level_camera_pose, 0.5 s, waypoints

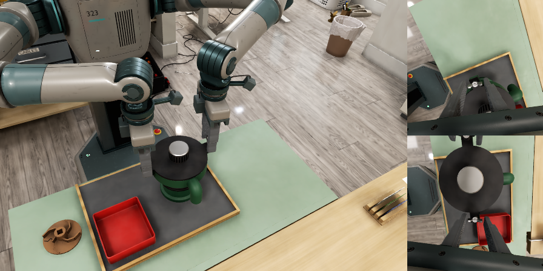R -117 613 486, 0 100 0, 26 0 -97, 44. L 45 615 577, 0 100 0, 26 0 -97, 44. Base. Camera 781, 4 72 70, 100 -5 0
R471653372500600500526500403044 L511654394500600500526500403044 B500500500

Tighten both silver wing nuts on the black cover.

R471653372500600500530500404026 L511654394499600500530500404026
